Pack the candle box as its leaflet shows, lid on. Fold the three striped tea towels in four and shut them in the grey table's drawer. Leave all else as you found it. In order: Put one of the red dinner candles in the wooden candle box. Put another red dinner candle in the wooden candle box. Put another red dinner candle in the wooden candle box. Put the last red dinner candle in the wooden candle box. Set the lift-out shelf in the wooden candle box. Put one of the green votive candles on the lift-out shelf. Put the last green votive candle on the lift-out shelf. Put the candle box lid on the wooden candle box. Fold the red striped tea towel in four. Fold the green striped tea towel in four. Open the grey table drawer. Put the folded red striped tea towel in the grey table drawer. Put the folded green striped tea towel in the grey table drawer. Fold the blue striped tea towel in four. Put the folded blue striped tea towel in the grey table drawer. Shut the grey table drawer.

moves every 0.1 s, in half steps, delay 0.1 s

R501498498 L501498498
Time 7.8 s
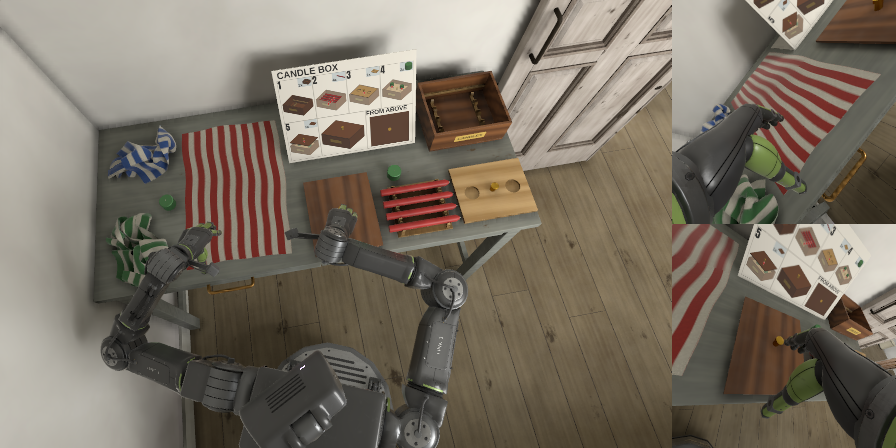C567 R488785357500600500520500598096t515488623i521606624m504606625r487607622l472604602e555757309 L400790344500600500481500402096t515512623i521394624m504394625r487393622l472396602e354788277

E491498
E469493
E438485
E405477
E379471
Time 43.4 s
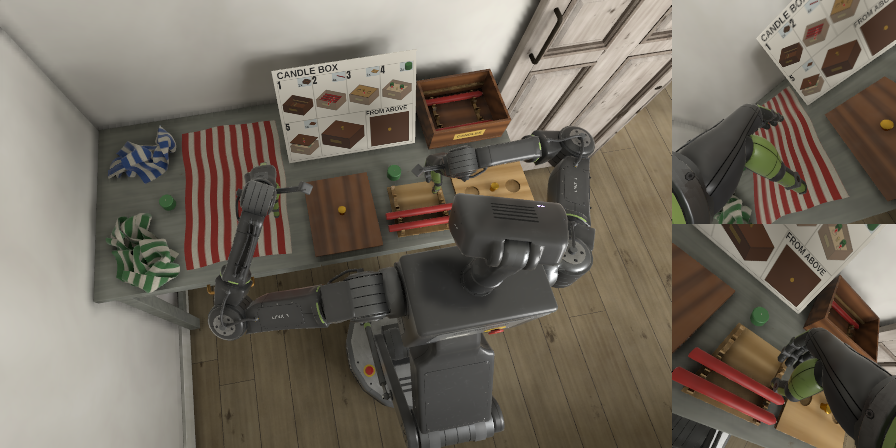C567 R556784390504597476482525595027t515526624i521568625m504568625r487568621l472570609e634740396 L448755372500600500519500402096t515512623i521394624m504394625r487393622l472396602e430753292

R474550451
R482556466
R492560481
R499558492
R502544496
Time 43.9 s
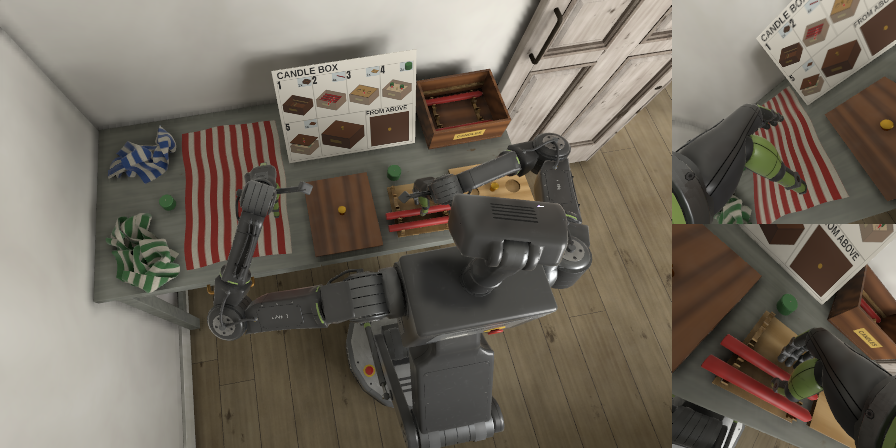C567 R551800382504597475482525595027t515526624i521568625m504568625r487568621l472570609e627750396 L448755372500600500519500402096t515512623i521394624m504394625r487393622l472396602e430753292

R502526498
R502510500
hold
hold
Rt500505500i500496500m500495500r500496500l500495500
hold
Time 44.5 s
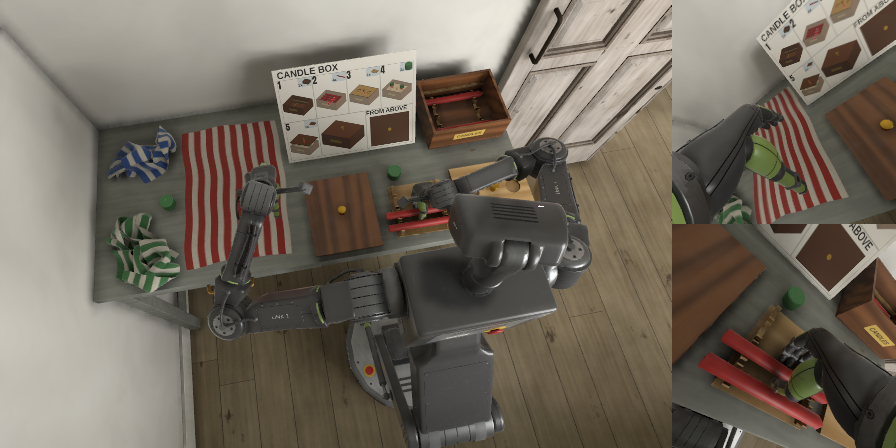C567 R551804382504597475482525595025t515527624i521567625m504567625r487567621l472569610e627751396 L448755372500600500519500402096t515512623i521394624m504394625r487393622l472396602e430753292

Rt500505500i500496500m500495500r500496500l500494500
Rt500504500i500495500m500495500r500496500l500494500
Rt499499500m500499500r500496500l500494500
Rt500503499i500499500r500494500l500497500
Rt501511497i500497499m500498499
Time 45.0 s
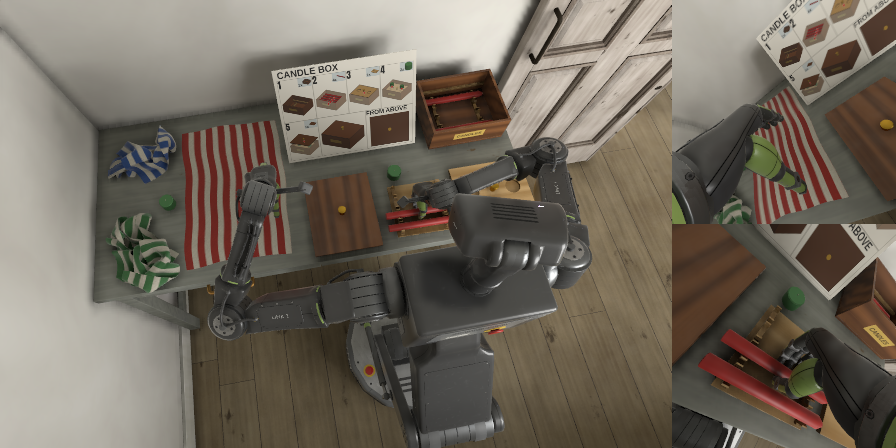C567 R551804382504597476482525595019t515529625i521562626m504563626r487561622l472560610e627751396 L448755372500600500519500402096t515512623i521394624m504394625r487393622l472396602e430753292

Rt501518494i500495497m500496498r500499500
Rt501519494i499493497m500495498r500497499
Ri499492497l500499500
Rm501495498
hold
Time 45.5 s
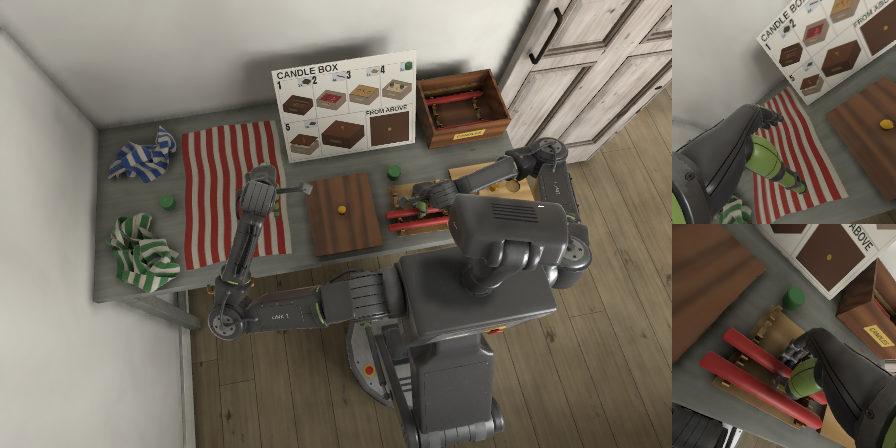C567 R551804382504597476481525595016t515532624i521563625m504562625r487561622l472559610e627751396 L448755372500600500519500402096t515512623i521394624m504394625r487393622l472396602e430753292

hold
R502488498
R502476498
R502456500
R504440504r501496498
R514436517
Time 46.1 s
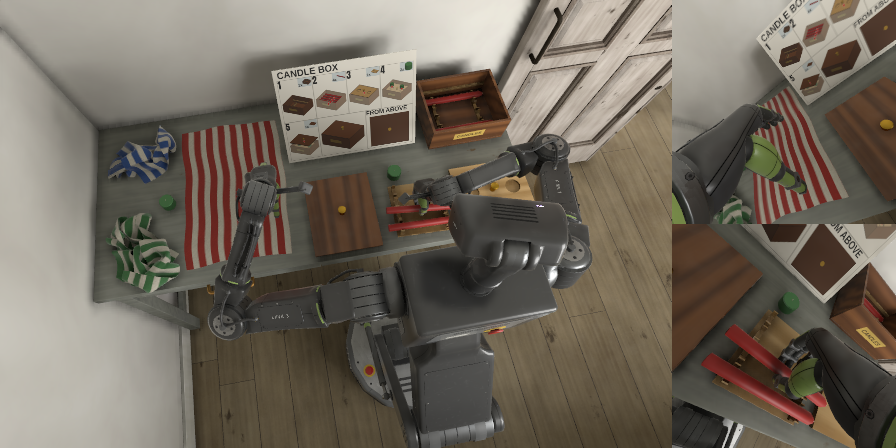C567 R552795382504597476481525595015t516532624i520563625m504562625r487560622l472559610e627747397 L448755372500600500519500402096t515512623i521394624m504394625r487393622l472396602e430753292

R528442531
R542458550r500498499
R549472563
R554476570
R556478570
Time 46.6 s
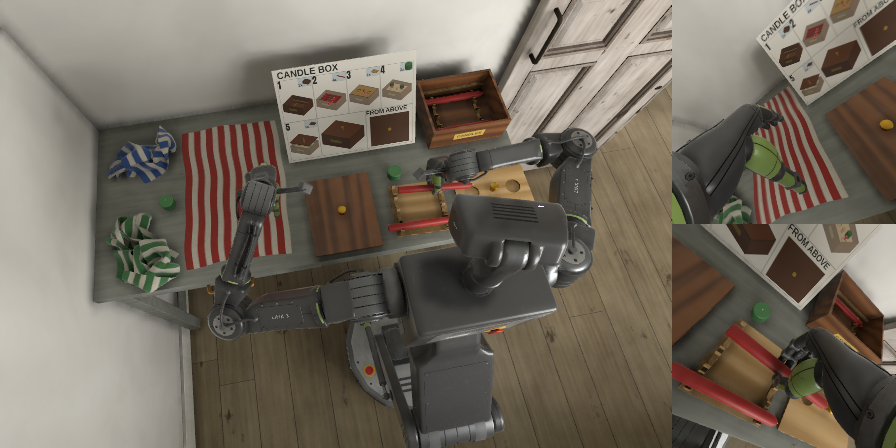C567 R563785397504597475482525595015t517532624i520563625m504562625r487560621l472559610e642739394 L448755372500600500519500402096t515512623i521394624m504394625r487393622l472396602e430753292

R556478570
R556478568
R556476570t498517495m500496499
R554476570
R554480570
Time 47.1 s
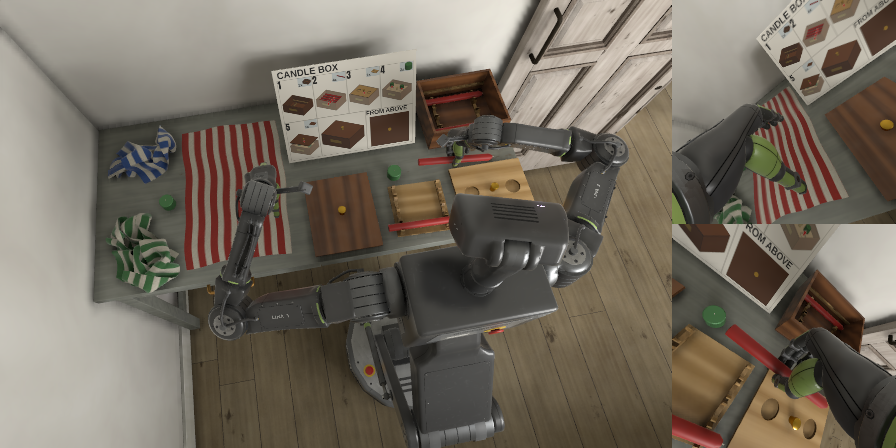C567 R577779417504597475481525595015t516532624i520563625m504562625r487560621l472559610e655736388 L448755372500600500519500402096t515512623i521394624m504394625r487393622l472396602e430753292

R550482571502502500500
R538486574504500502500
R525494580508498501500
R514502585508496501500
R508504588508496503500
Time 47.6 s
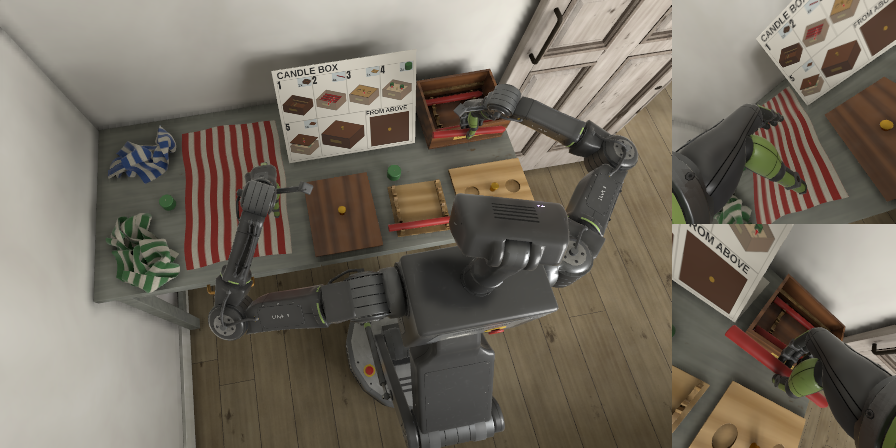C567 R586777439504598479480522596015t516532624i520563625m504562625r487560621l472559610e656735387 L448755372500600500519500402096t515512623i521394624m504394625r487393622l472396602e430753292

R506506588510496503500
R503506584512496503500
R505506578510496503500
R503504566508498501500
R503504546506498501500
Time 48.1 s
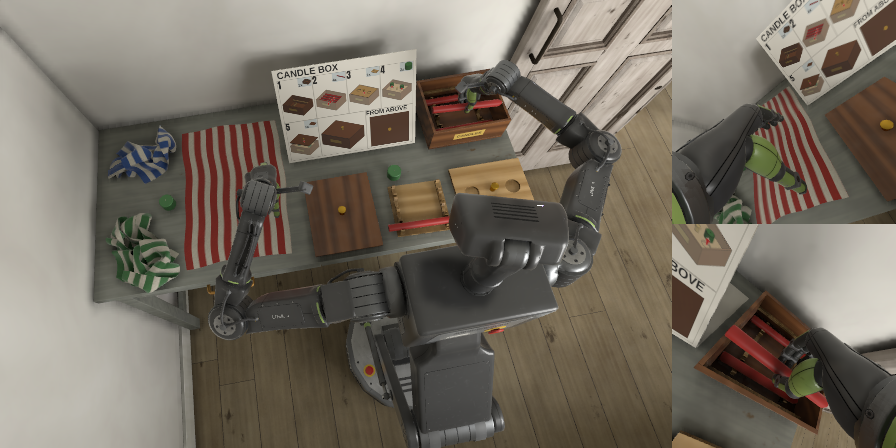C567 R588779462502599486476514596015t516532624i520563625m504562625r487560621l472559610e648736392 L448755372500600500519500402096t515512623i521394624m504394625r487393622l472396602e431753292

R501502526
R501500510
R500498500502500500500
hold
hold
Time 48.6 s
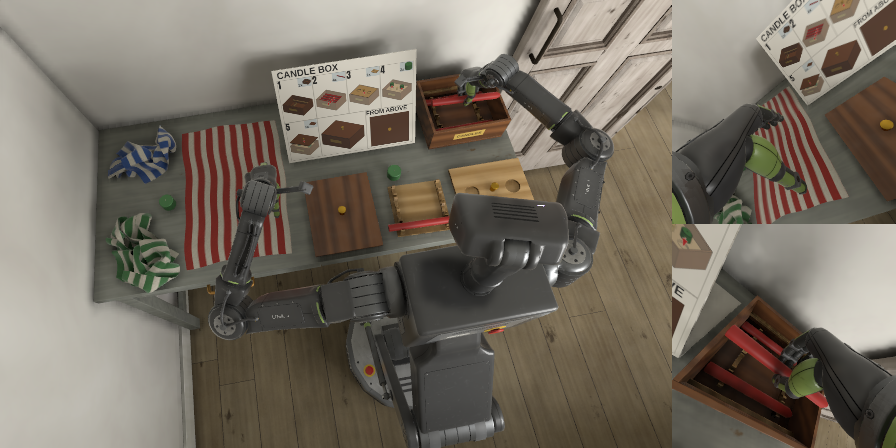C567 R588779466502599488475512596015t516532624i520563625m504562625r487560621l472559610e646737393 L448755372500600500519500402096t515512623i521394624m504394625r487393622l472396602e431753292

R502504498
R502512498500498500500
R502524496500494500500
R502534496500494502500t498516494r501498499
R502544498500494502500
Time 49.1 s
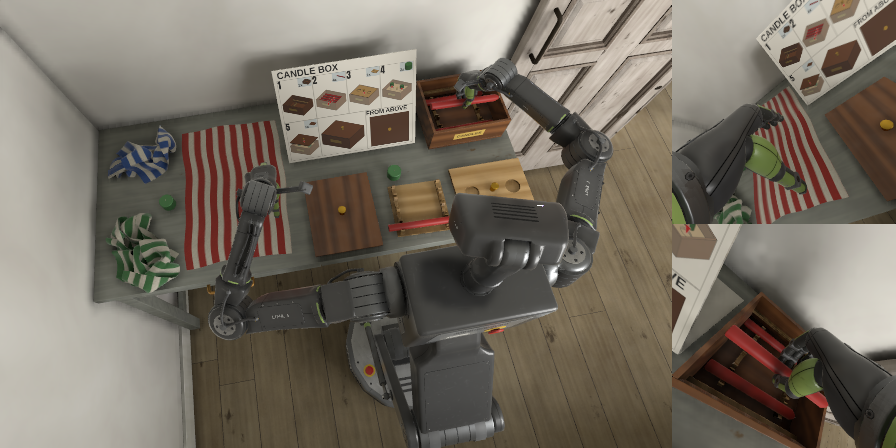C567 R587785465502599488472512595015t516532624i520563625m504562625r487560621l472559610e646739392 L448755372500600500519500402096t515512623i521394624m504394625r487393622l472396602e431753292

R502550498500494502500
R502552498
R502550498
R502546498
R502538498
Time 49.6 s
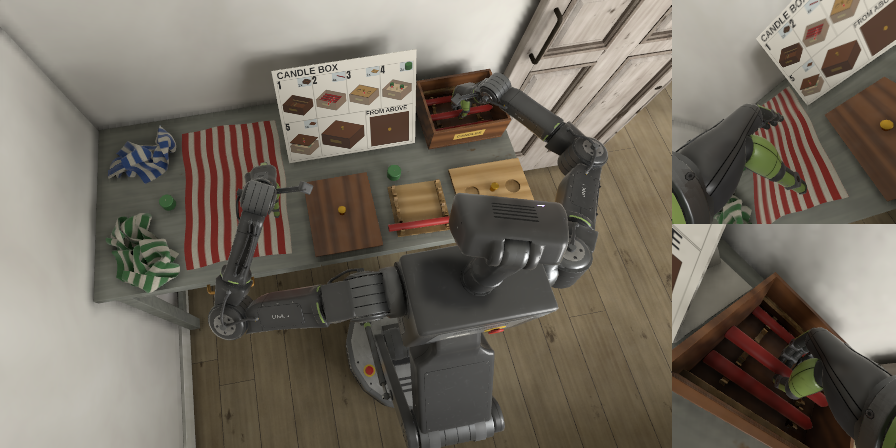C567 R588799465502599488470512595015t515532624i520563625m504562625r488561621l472559610e646746391 L448755372500600500519500402096t515512623i521394624m504394625r487393622l472396602e431753292

R502528498
R502516498t498512497i500494499m500496499r500499500
R502506498t499504499i500498500m500499500
Rt500499500i500501500m500501500r500501500l500501500
Rt500497500i500503500m500503500r500503500l500503500
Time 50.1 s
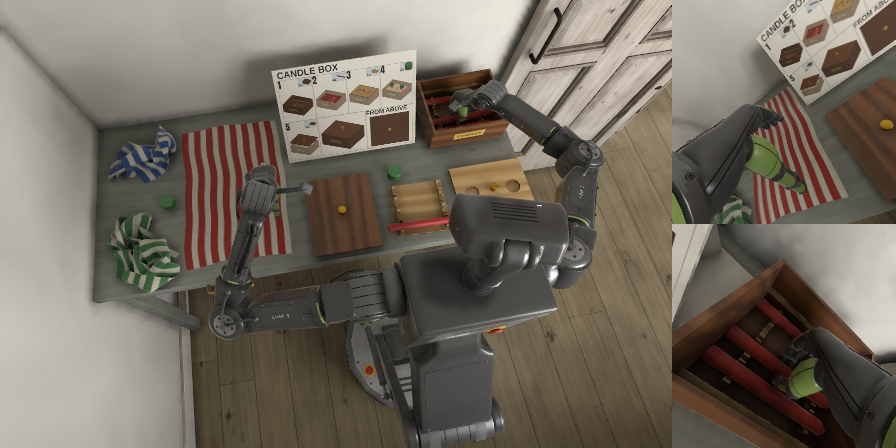C567 R588803465502599488470512595017t516531624i520564625m504562626r488561621l472559610e646748391 L448755372500600500519500402096t515512623i521394624m504394625r487393622l472396602e431753292

hold
hold
Rt500497500m500503500r500504500l500506500
Rl501508500
Ri500501500
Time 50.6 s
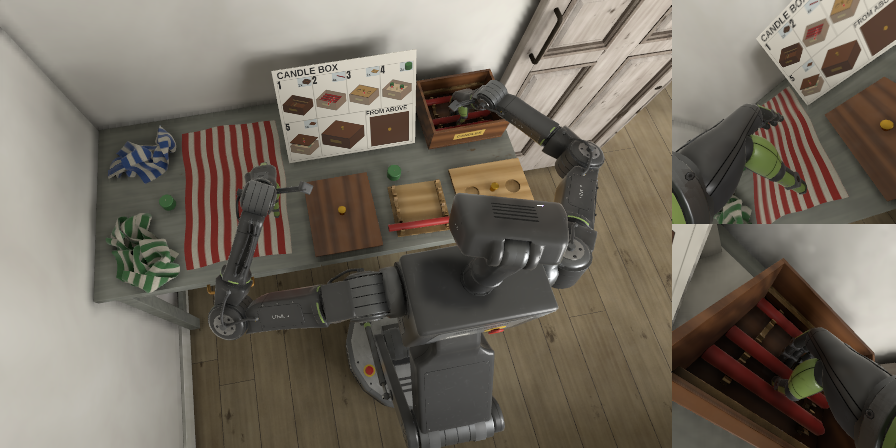C567 R588804465502599488470512595024t515527624i520566625m504566626r488566621l472566610e646748391 L448755372500600500519500402096t515512623i521394624m504394625r487393622l472396602e430753292

hold
Rr500501500
hold
hold
R502488498
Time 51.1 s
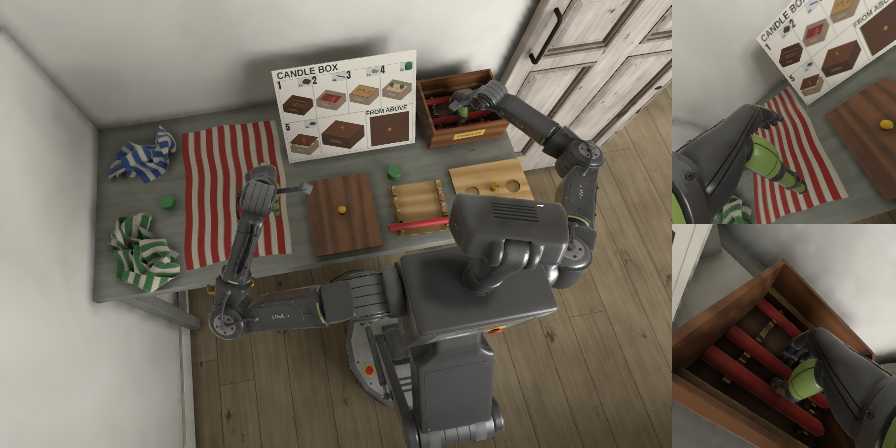C567 R588804465502599488470512595026t515526624i520567625m504567626r488568621l473569610e646748391 L448755372500600500519500402096t515512623i521394624m504394625r487393622l472396602e431753292

R502476498
R502456500
R502438500
R500422500
R500414498
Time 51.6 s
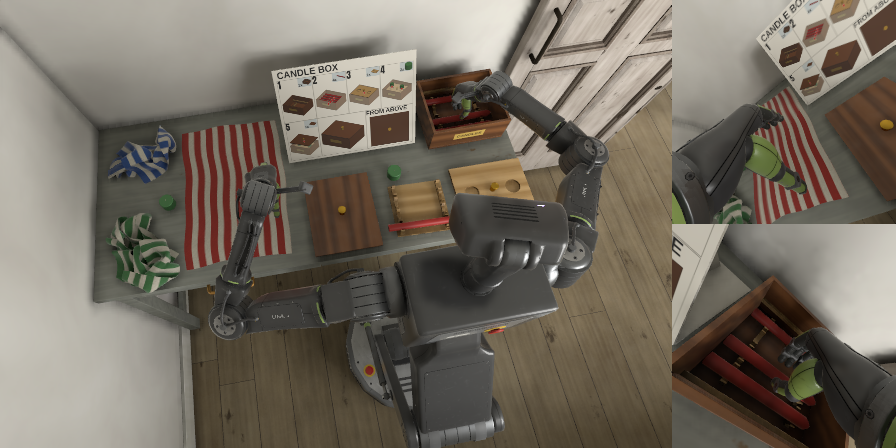C567 R587790465502599488470512595026t515526624i520567625m504567626r488568621l473569610e647742392 L448755372500600500519500402096t515512623i521394624m504394625r487393622l472396602e431753292

R499418492
R496428480
R491454459498502498500
R485474437496504498500
R479490422496504498500
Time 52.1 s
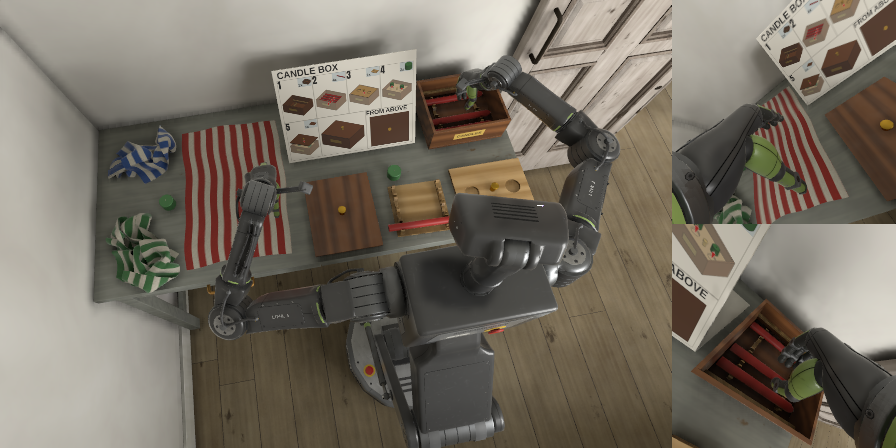C567 R585775457502599487471513595026t515526624i520567625m504567626r488568621l473570610e650735391 L448755372500600500519500402096t515512623i521394624m504394625r487393622l472396602e431753292

R479496416496504498500
R478498414494504499500
R478500414494504499500
R476500414494504499500
R476500414494504499500
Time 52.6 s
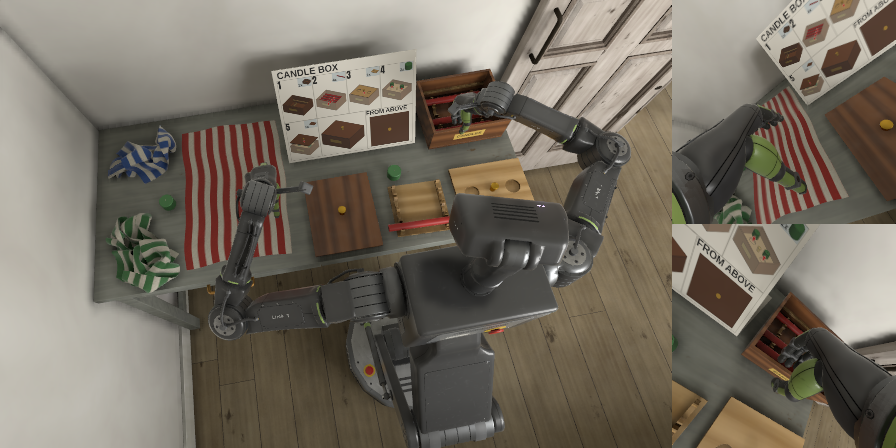C567 R578774433503599483476517595026t515526624i520567625m504567626r488568621l473570610e654735389 L448755372500600500519500402096t515512623i521394624m504394625r487393622l472396602e430753292

R478498414494504499500
R478498414494504499500
R476498414494504499500
R476500414494502499500
R476500414494502499500
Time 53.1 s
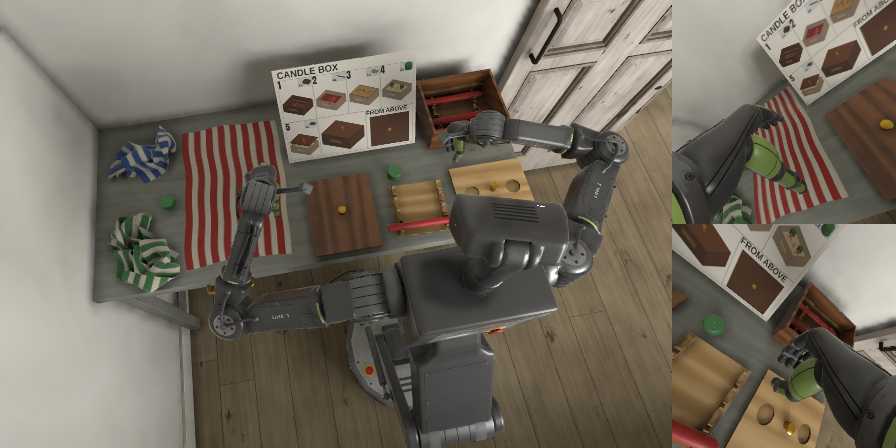C567 R572774410503598479479522595026t515526624i520567625m504567626r488568621l473570610e652734390 L448755372500600500519500402096t515512623i521394624m504394625r487393622l472396602e430753292

R479502416496504498500i501501500m500501500r500501500l500501500
R475510418496504498500
R469520423
R464530428e444508520
R462536432e442494521
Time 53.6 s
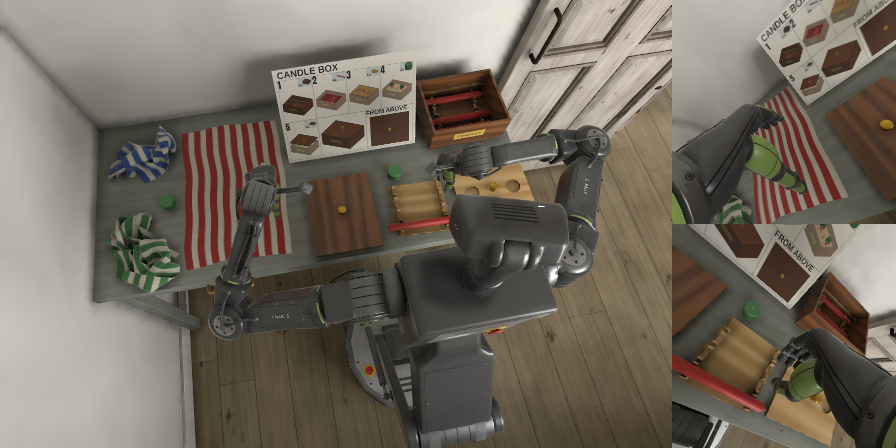C567 R563779388504597476482524595027t515526624i521568625m504568626r488569621l473570610e640735395 L448755372500600500519500402096t515512623i521394624m504394625r487393622l472396602e431753292

R462540434e432498518
R463544436e427500516
R470550447e441502513
R482558462
R490562479
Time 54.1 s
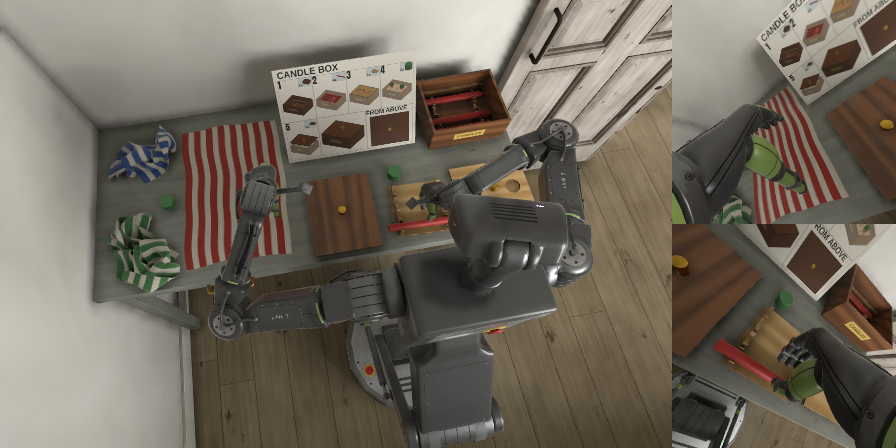C567 R554791374504597476482524595027t515526624i521568625m504568626r488569621l473570610e626735398 L448755372500600500519500402096t515512623i521394624m504394625r487393622l472396602e431753292

R497562490
R502544498
R504526498
R504510498500500500500
R502500500
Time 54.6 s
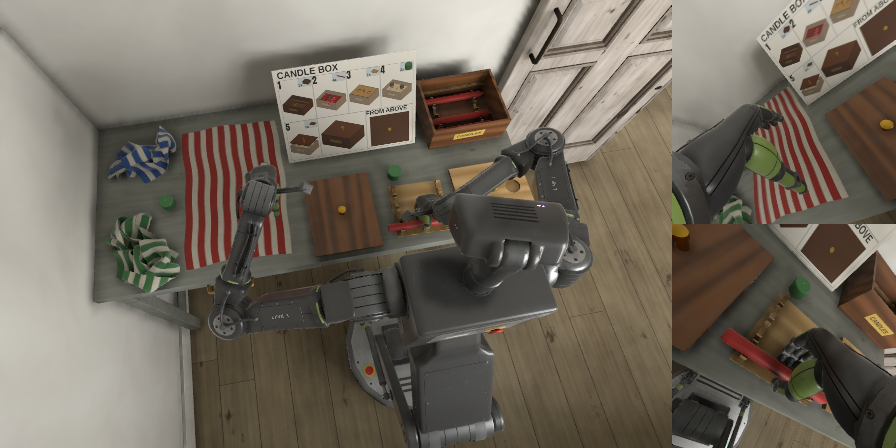C567 R553804372504597476482525595027t515526624i521568625m504568626r488569621l473570610e622744398 L448755372500600500519500402096t515512623i521394624m504394625r487393622l472396602e430753292

R502498500t500505500i500495500m500494500r500496500l500495500
hold
Rt500505500i500495500m500494500r500496500l500495500
Rt500504500i500495500m500494500r500496500l500494500
Rt499500500i500499500m500499500r500495500l500493500
